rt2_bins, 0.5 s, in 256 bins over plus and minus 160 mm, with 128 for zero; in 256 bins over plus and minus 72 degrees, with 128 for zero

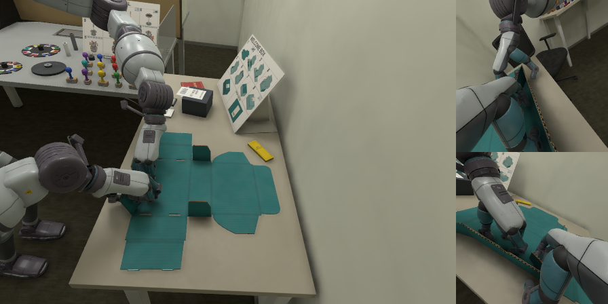R 680 -201 769, -4 21 -98, 99 16 -1, 35, tips 23 20 140, 23 96 141, 8 55 97. L 693 -89 757, 1 -1 -100, -3 100 -1, 33, tips 24 -21 137, 24 -96 138, 9 -54 93. Base. Camera 871 -649 1384, 9 74 -67, 99 -2 11

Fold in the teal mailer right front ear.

0 124 128 144 128 128 128 181 128 128 128 128 128 128 129 127 124 128 128 128 128 128 128 185 127 128 129 128 129 128 128 128 128 128 128 128
